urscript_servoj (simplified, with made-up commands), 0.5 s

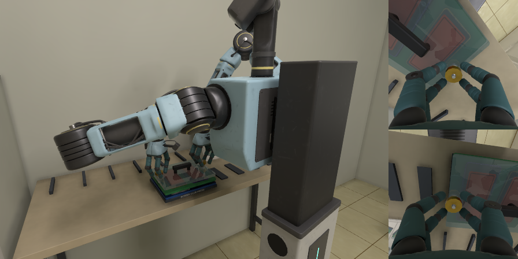R joints 138 -11 -137 117 -43 32 168, 325 4 884, 0 0 -100, 0 100 0, 24, tips 18 -21 131, 19 20 131, -19 19 131, -19 -20 131. L joints 55 63 -67 132 -107 93 -168, 352 202 883, 0 0 -100, -60 80 0, 24, tips 19 20 131, 19 -20 131, -19 -20 131, -19 20 131. Torso joints 681. Base. Camera -348 529 1267, 78 -56 -27, -59 -81 -1
right: servoj([2.4032, -0.1860, -2.3954, 2.0334, -0.7527, 0.5531, 2.9283])
right: rq_move(200)
right: set_thumb([0.018, -0.021, 0.131])
right: set_index([0.019, 0.020, 0.131])
right: set_middle([-0.019, 0.019, 0.131])
right: set_ring([-0.019, -0.020, 0.131])
left: servoj([0.9650, 1.0926, -1.1762, 2.3025, -1.8734, 1.6295, -2.9290])
left: rq_move(201)
left: set_thumb([0.019, 0.020, 0.131])
left: set_index([0.019, -0.020, 0.131])
left: set_middle([-0.019, -0.020, 0.131])
left: set_ring([-0.019, 0.020, 0.131])
set_torso([0.681])
set_base([0.000, 0.000, 0.0000])

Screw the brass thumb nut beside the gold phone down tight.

right: servoj([2.3644, -0.1500, -2.3768, 2.0332, -0.8391, 0.5843, 2.7324])
right: rq_move(204)
right: set_thumb([0.019, -0.020, 0.131])
right: set_index([0.019, 0.019, 0.131])
left: servoj([0.9467, 1.0926, -1.1605, 2.3021, -1.8792, 1.6326, -2.6778])
left: rq_move(203)
left: set_thumb([0.018, 0.020, 0.131])
set_base([0.000, 0.000, 0.0005])
